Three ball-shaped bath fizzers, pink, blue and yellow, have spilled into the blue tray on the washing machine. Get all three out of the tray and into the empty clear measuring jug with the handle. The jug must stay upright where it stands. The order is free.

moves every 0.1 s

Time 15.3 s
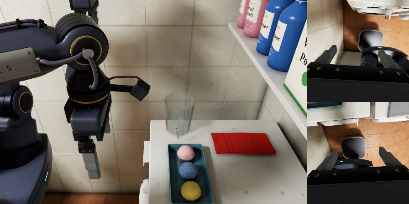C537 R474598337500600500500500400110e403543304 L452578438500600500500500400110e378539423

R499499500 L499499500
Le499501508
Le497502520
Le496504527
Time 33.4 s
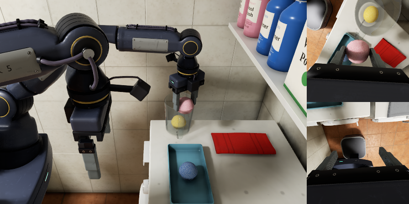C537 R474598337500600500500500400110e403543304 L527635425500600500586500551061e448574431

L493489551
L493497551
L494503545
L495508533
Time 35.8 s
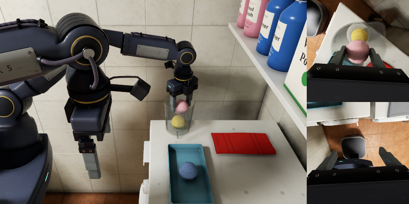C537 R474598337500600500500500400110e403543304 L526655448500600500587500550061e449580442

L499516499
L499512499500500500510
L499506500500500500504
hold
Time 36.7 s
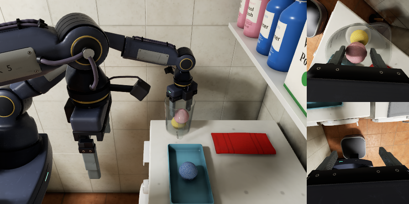C537 R474598337500600500500500400110e403543304 L526659447500600500587500550065e450582442

L499492499
L499483499
L499472496
L499464491500500500514
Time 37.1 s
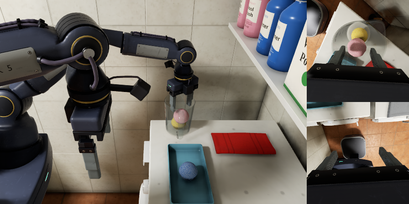C537 R474598337500600500500500400110e403543304 L526653447500600500587500550065e449579441

L499465479
L500470466
L501482456
L501494452
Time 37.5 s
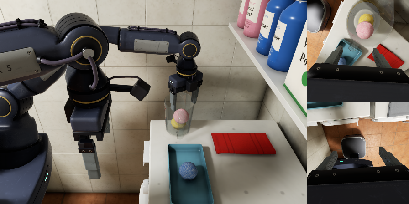C537 R474598337500600500500500400110e403543304 L527640431500600500587500550079e449575434

L500504452
L500510452
L501515453
L501518454
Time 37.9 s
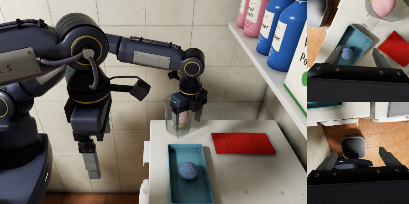C537 R474598337500600500500500400110e403543304 L528646410500600500587500550079e451576425

L501521456e509512481
L500523457e510514481
L500525461
L500525468
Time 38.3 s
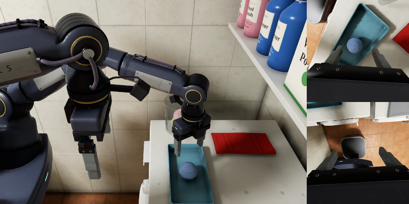C537 R474598337500600500500500400110e403543304 L529657392500600500587500550079e455581416

L500521480
L500515489
L499507496
hold
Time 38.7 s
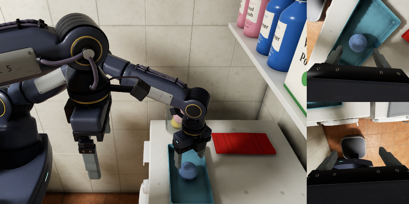C537 R474598337500600500500500400110e403543304 L529662387500600500587500550079e457585412

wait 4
L499499501
hold
L499499501
hold
hold
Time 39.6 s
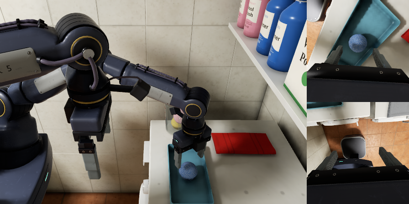C537 R474598337500600500500500400110e403543304 L529662387500600500587500550079e457585412

L499507500
L499515500500499500500
L499523501
L499526501
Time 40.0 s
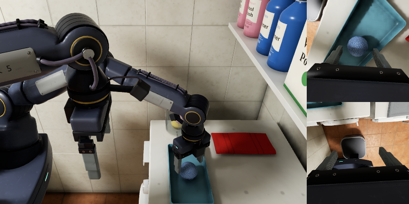C537 R474598337500600500500500400110e403543304 L529670388500600500586500551079e458587412

L498523500
L499515499
L499507500
hold
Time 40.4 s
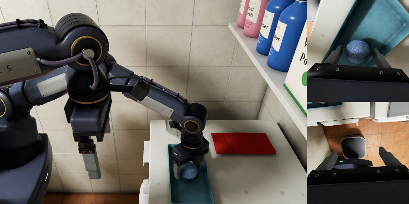C537 R474598337500600500500500400110e403543304 L529676387500600500586500551079e459590412

hold
L499499500500500500460
L499499500500500500460
L499499500500500500460
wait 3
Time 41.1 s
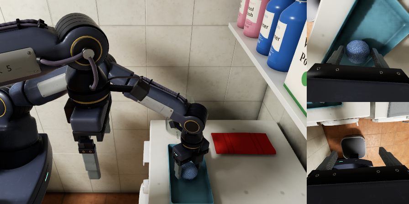C537 R474598337500600500500500400110e403543304 L529676388500600500586500551072e459590412

L498499500500500499460
L498499500500500499490
L499498500500500500490
L500491500500500500490
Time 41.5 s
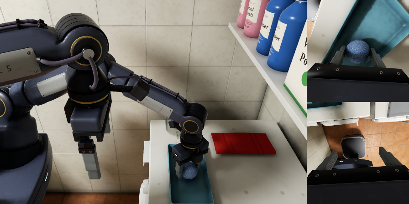C537 R474598337500600500500500400110e403543304 L529676388500600500586500551061e459590412

L499481501
L498468504
L498457510
L497454519
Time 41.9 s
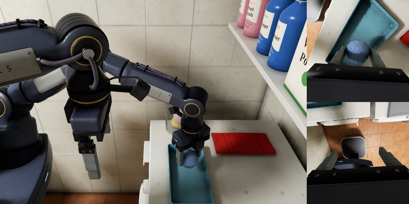C537 R474598337500600500500500400110e403543304 L529661391501600500586500550061e456584413

L496456528
L496460537e491486522
L496465542
L495472545
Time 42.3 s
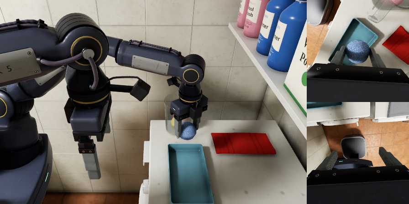C537 R474598337500600500500500400110e403543304 L527644407500600500586500550061e451576422

L495474548
L494479549
L494482551
L494486552
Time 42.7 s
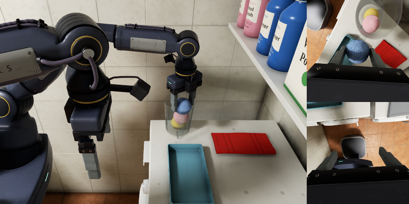C537 R474598337500600500500500400110e403543304 L525637426500600500586500550061e447572432

L494490553
L494496549
L495500545
L496504532
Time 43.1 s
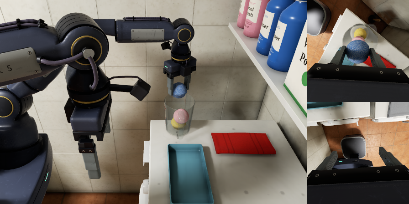C537 R474598337500600500500500400110e403543304 L523635448500600500586500551061e445573441

L497507518
L498505508
L499501502
hold
hold
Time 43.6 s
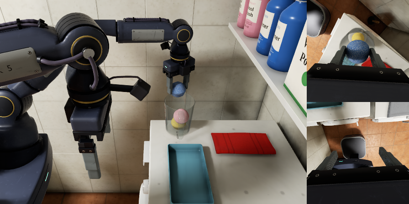C537 R474598337500600500500500400110e403543304 L523637454500600500586500551061e445574443

hold
hold
hold
L499499498
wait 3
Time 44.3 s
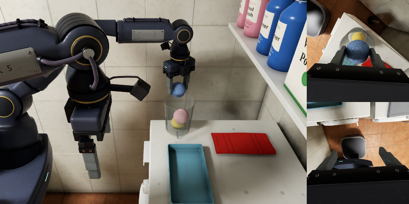C537 R474598337500600500500500400110e403543304 L523637453500600500586500551061e445574443

L498506499
L498515499
L498521499
L499523499
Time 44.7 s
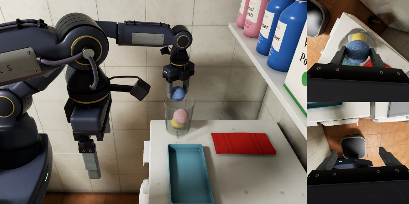C537 R474598337500600500500500400110e403543304 L523643453500600500586500551061e445575443

L499519499e503506505
L499514499500500500510
L499507500500500500504
hold
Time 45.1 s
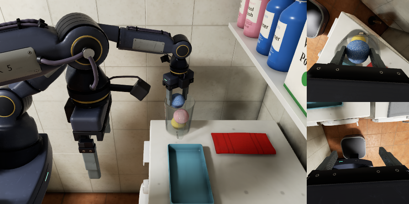C537 R474598337500600500500500400110e403543304 L523650453500600500586500551061e446577445

hold
hold
hold
hold
hold
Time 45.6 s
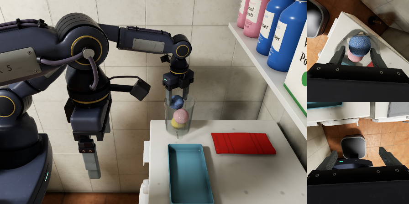C537 R474598337500600500500500400110e403543304 L523650453500600500586500551065e446577445

L498493499
L496485499
L491476498
L485470496501500500540
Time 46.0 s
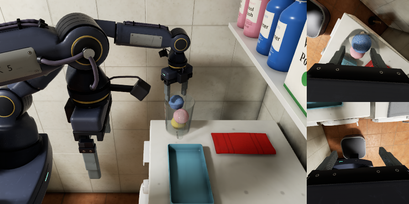C537 R474598337500600500500500400110e403543304 L521644453500600500586500551065e444573445

L477466494501500500540
L470466492500501500540
L464469492500500500539
L461473491
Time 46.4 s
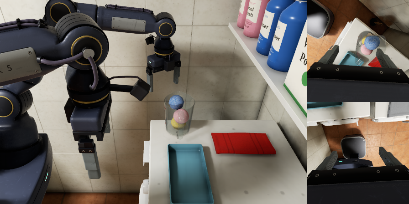C537 R474598337500600500500500400110e403543304 L507629449500600501586499551107e431561444

L463478491
L467482492
L475488494
L483493496
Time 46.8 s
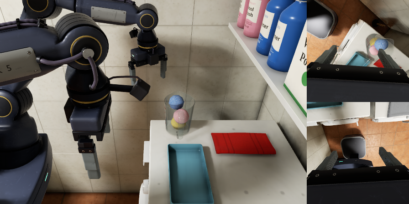C537 R474598337500600500500500400110e403543304 L495622447500600501586499551110e417552444

L491496498
L497498499
hold
hold
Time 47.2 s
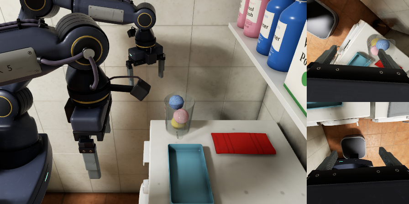C537 R474598337500600500500500400110e403543304 L493622446500600501586500551110e416551444

hold
hold
hold
hold
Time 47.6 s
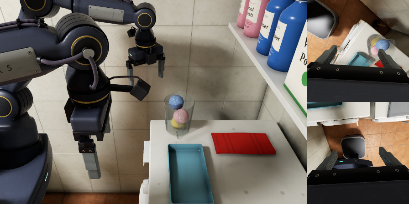C537 R474598337500600500500500400110e403543304 L493622446500600501586500551110e416551444

hold
hold
hold
hold
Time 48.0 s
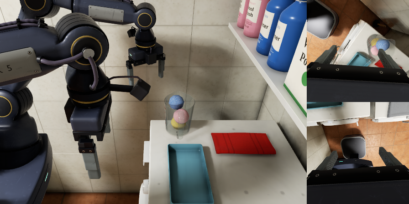C537 R474598337500600500500500400110e403543304 L493622446500600501586500551110e416551444

done
